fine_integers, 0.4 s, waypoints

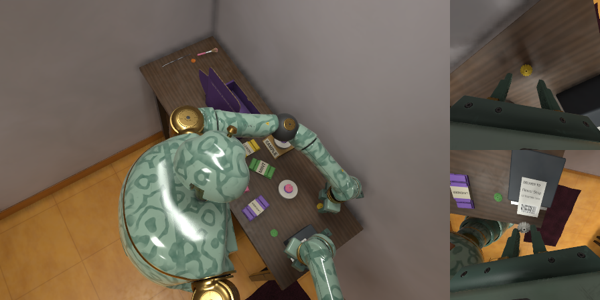R 362 -178 160, 0 0 -100, 71 -71 0, 23. L 563 -1 48, -1 1 -100, -41 -91 0, 52. Base. Camera 39 -197 1200, 15 38 -91, 98 -19 8
36242,-17824,16037,28980,12051,-10,2302,56314,-141,4781,-30666,6652,170,5239,0,0,0

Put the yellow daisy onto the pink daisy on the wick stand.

36215,-17781,16052,28987,12053,-9,1730,57178,-700,3280,-30651,6659,4,5239,-7,-9,-2
